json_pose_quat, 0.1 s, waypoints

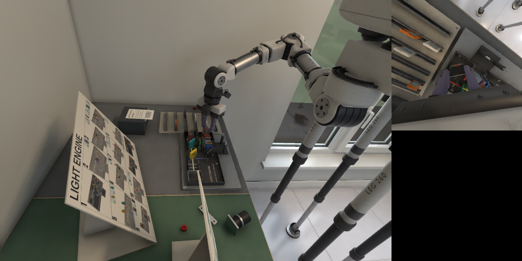R 576 -222 881, -1 0 -100, -71 71 0, 35. Base. Camera 751 476 1389, -14 -79 -60, -99 10 10
{"arm": {"position": [0.576, -0.222, 0.881], "rotation": [0.003, 0.382, -0.924, 0.001], "gripper": 0.035}, "base": [0.000, 0.000, 0.000]}

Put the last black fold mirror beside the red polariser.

{"arm": {"position": [0.576, -0.222, 0.857], "rotation": [0.002, 0.385, -0.923, 0.001], "gripper": 0.025}, "base": [0.000, 0.000, 0.001]}
